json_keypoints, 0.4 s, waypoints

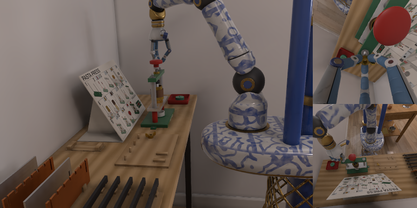R 427 -295 1066, 0 -1 -100, 100 -3 0, 15, tips 0 -15 146, 13 8 146, -14 8 147. Base. Camera 207 1108 1273, 17 -94 -29, -99 -16 -5
{"arm": {"points": [427.1, -294.1, 1185.9, 409.8, -294.5, 1065.9, 444.6, -295.4, 1065.9], "thumb": [0.0, -14.7, 145.6], "index": [13.3, 8.0, 146.0], "middle": [-14.0, 7.8, 146.5]}, "base": [0.0, 0.0, 0.000]}

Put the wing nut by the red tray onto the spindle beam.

{"arm": {"points": [427.6, -294.9, 1165.6, 417.6, -295.4, 1045.6, 437.8, -296.0, 1045.6], "thumb": [0.0, -4.0, 140.6], "index": [-3.6, 2.7, 137.0], "middle": [3.4, -1.3, 136.5]}, "base": [-0.1, 0.1, 0.000]}
